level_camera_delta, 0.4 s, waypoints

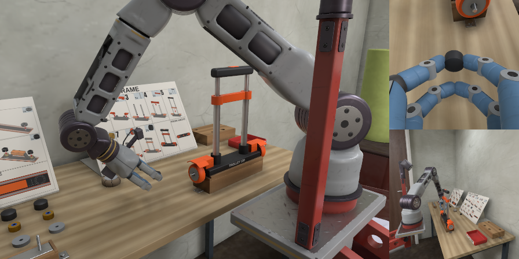R -121 362 742, 55 70 46, 59 7 -81, 17, tips 18 -16 146, 18 17 146, -18 5 142, -18 -5 142. Base. Camera 426, 0 28 96, 100 0 0

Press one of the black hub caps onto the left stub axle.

R562516500521492464485t500511496i500483494m500496499r500504499 B500500500
